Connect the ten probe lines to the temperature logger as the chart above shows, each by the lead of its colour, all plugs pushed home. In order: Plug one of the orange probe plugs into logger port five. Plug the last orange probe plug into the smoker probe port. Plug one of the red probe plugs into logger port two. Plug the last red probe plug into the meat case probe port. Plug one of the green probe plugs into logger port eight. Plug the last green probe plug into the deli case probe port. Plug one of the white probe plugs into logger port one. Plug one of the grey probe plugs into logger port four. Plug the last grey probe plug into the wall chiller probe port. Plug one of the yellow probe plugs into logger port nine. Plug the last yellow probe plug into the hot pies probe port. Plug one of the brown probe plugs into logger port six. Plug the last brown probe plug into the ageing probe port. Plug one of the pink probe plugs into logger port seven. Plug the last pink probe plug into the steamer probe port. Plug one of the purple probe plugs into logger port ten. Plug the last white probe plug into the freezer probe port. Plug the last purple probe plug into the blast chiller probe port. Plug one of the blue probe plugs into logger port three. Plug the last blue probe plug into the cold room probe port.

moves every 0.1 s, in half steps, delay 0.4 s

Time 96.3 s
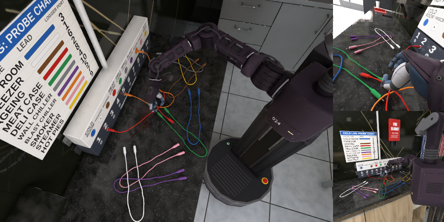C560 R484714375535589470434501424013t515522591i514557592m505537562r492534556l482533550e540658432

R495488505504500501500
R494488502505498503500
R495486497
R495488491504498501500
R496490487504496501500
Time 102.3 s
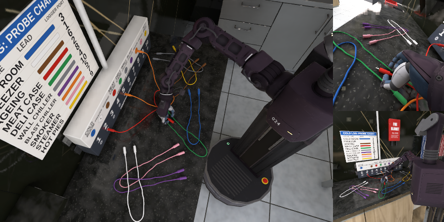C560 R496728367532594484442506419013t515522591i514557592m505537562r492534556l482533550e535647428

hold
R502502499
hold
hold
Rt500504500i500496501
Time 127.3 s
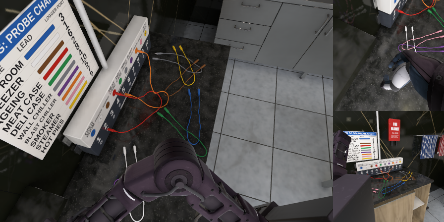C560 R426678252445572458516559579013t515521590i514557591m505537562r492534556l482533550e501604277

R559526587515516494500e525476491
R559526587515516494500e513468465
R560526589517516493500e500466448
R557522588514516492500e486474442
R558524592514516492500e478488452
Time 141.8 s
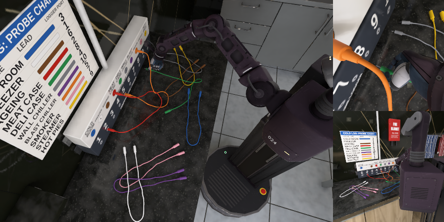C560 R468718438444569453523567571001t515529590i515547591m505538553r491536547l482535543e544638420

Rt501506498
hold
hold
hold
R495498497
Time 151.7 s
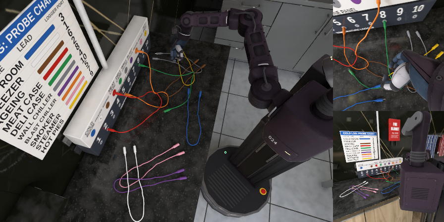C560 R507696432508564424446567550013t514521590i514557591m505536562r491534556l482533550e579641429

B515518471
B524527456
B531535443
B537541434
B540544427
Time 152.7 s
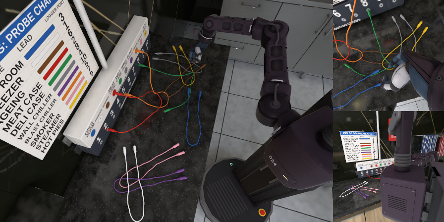C560 R531696427489564424460567562013t514521590i514557591m505536562r491534556l482533550e598641410

B521524460
B513515475
hold
hold
hold
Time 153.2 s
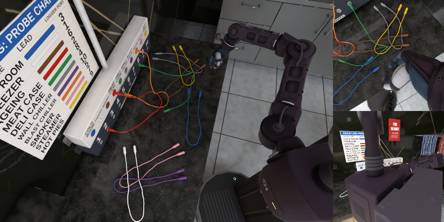C560 R551696418472564428475567570013t514521590i514557591m505536562r491534556l482533550e613641385

hold
hold
hold
hold
hold
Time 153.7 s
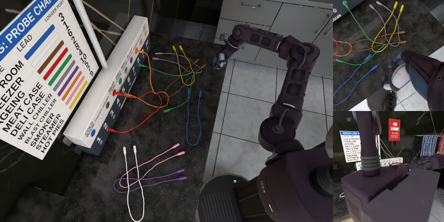C560 R553696418470564429477567570013t514521590i514557591m505536562r491534556l482533550e615641380

R473506487503500500500
R448512475507498501500
R428516467517496503500
R424516465528494506500
R424516465534492509500
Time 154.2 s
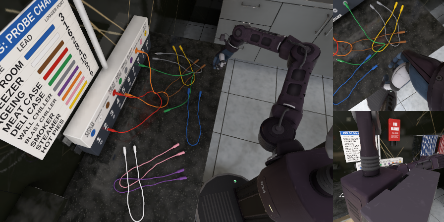C560 R553696417470564429477567571013t514521590i514557591m505536562r491534556l482533550e615641380

R424516465537492509500
R423518464537492509500
R423518464535492510500
R423518464535492510500e452480514
R423518464535492510500e447500518
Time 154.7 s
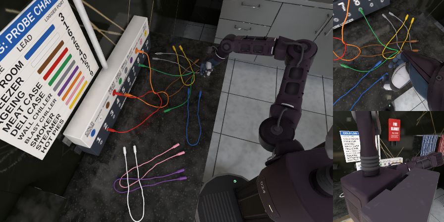C560 R535701410470576442470550581013t514521590i514557591m505536562r491534556l482533550e612638381

R424518462535492510500
R425520464534494512500
R430522468530496510500
R437526472523496509500
R452534480514498506500
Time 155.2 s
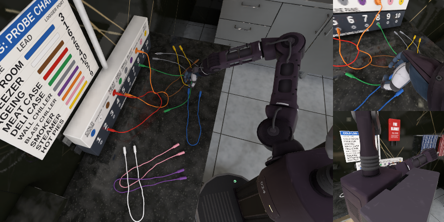C560 R516706402467588465461521589013t514521590i514557591m505536562r491534556l482533550e601633384

R473538487
R489526494
hold
hold
hold
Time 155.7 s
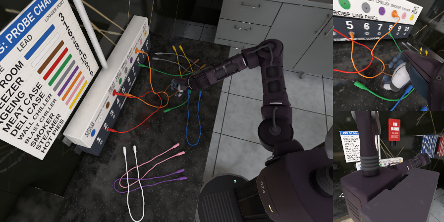C560 R501713396462591481457501590013t514521590i514557591m505536562r491534556l482533550e590644389

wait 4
R501500499
hold
hold
hold
R488510473
R474520447501502499500
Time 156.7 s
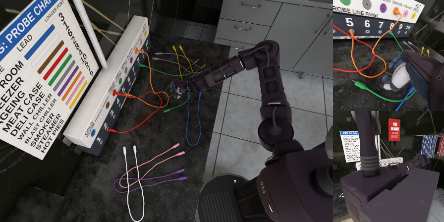C560 R500716396462591481457501590013t514521590i514557591m505536562r491534556l482533550e588646389

R465534433
R465546433501504501500
R478554454
R490554476
R499546493
R500534497
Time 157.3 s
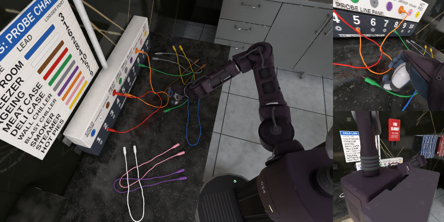C560 R497719388462591482458500591013t514521590i514557591m505536562r491534556l482533550e581649390

R500516497
hold
R501504499
Ri500500501
Rt499500501
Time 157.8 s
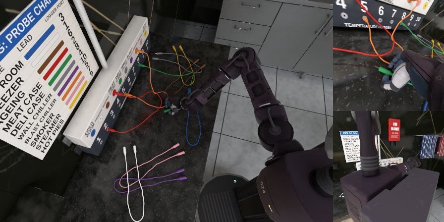C560 R493732382461590483459500591013t514521590i514557591m505536562r491534556l482533550e571654390

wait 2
Rt499504500i500495500
hold
Rt500504500
Ri501495500
Rt500502500
Rt499497500i500495500
Rt499502499i500496499
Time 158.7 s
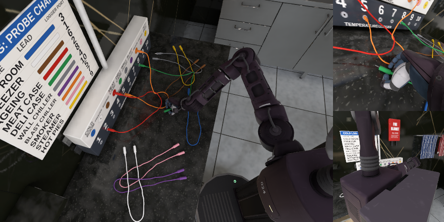C560 R494732382461590483459500591009t515524590i515555591m505536562r491534556l482533550e571654390

Rt501512495i502489494m500500498r500500498l501501498
Rt502520490i504483488m500500497
Rt502520488i504482487r500500497l501500498
Rt502519489i504482488m500500497l500500498
Ri504481488r500500498
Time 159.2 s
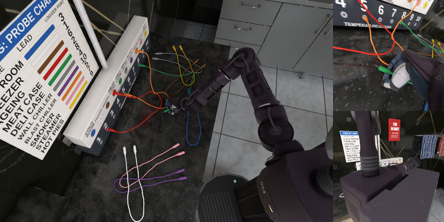C560 R494732382461590483459499591006t515525590i515550591m505536562r491534556l482533550e571654390

R500502497499500499500m500500497r500500498l500500498
Rt502517489i504482488r500500498l501501498
Rt502515491i504483490m500500497r500500498
R500500497t502513493i503485492r500500498l500501498
R500486497m500500498r500500498
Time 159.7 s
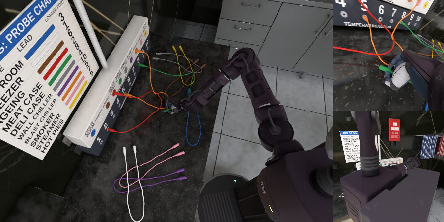C560 R494732382461590483459499591000t515530589i515549591m505536558r492533552l482533547e571654390

R500466497m500501498r500501498l500500498
R500440497t501512494i503487493l500501499
R500426497t501508496i502491495m500501499r500501499l500501499
R500424497t500506497i501493496r500501499
R500426497
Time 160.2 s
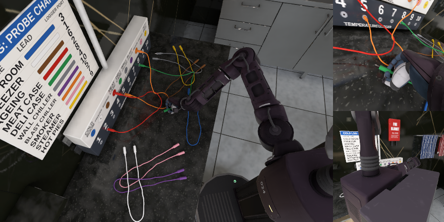C560 R494731382461591482459500591000t515530590i515548591m505536554r492533549l482534544e572654390

R501438499r500501499
R500452497e523498500
R499472499
hold
R499498499
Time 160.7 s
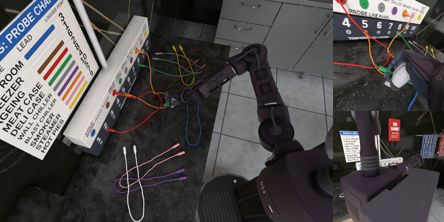C560 R494714382461591483459500591001t515529590i515548592m505538553r492535547l482535543e579649390

hold
hold
B498496500
B493487500
B486474500
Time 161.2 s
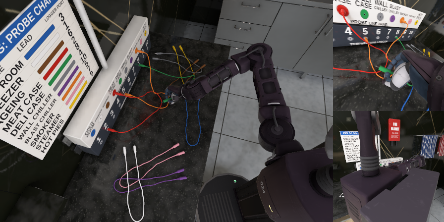C560 R494708382461591482459500591001t514529590i515548592m505538553r492535547l482535543e582649390

B480462501
B476456501
B477457500
B481464500
B487476500
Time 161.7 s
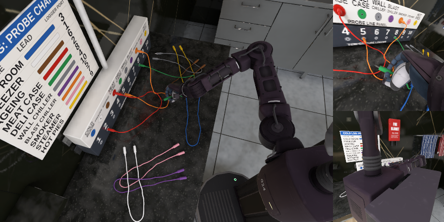C560 R495707386462591483459500591001t514529590i515548592m505538553r492535547l482535543e584649395

hold
hold
hold
hold
hold
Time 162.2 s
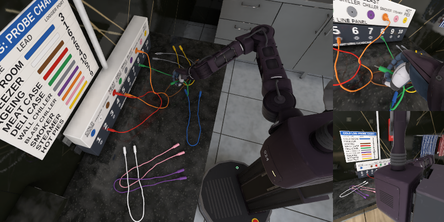C560 R503708408461590482459500591001t514529590i515548592m505538553r492535547l482535543e591649416

hold
hold
hold
hold
hold
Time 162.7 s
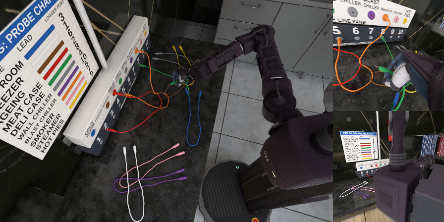C560 R503708408461591482459500591001t514529590i515548592m505538553r492535547l482535543e591649416

R497498497
R480486488496504499500
R462472478492508497500
R456470475485514493500
R461472477479520490500t502508497i502492496
